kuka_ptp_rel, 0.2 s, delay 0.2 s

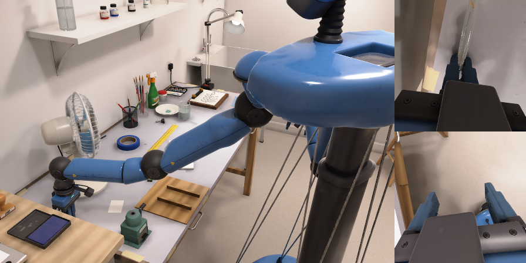R joints 34 -9 139 0 -105 22, 364 -410 861, 36 -24 -90, -80 -57 -16, 80. L joints 50 48 43 1 -89 -12, 482 685 774, 3 2 -100, 61 -79 0, 10. Torso joints 584. Base. Camera -536 881 1660, 70 -53 -48, -59 -81 2

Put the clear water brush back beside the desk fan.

L: PTP_REL {A1 0.01, A2 0.09, A3 -0.27, A4 0.00, A5 0.16, A6 -0.01}
L: GRIP(26.5)
